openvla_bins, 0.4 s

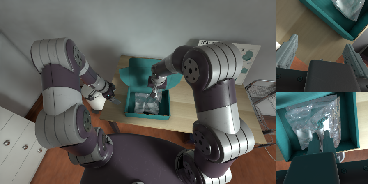R 104 -15 734, 3 37 93, 99 12 -8, 9. L -141 25 765, 35 39 85, 39 76 -51, 94. Base. Camera 1538, 0 -55 -83

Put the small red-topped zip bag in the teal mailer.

119 130 134 129 125 121 18 128 128 128 128 128 128 254 128 128 128
